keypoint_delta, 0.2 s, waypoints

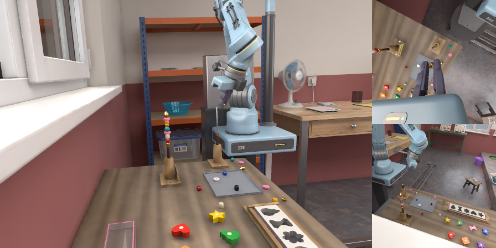R 123 102 892, -30 91 30, 70 0 72, 10. Camera 330, -1 19 98, 100 4 0

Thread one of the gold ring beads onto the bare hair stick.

R489497518507499508493499494
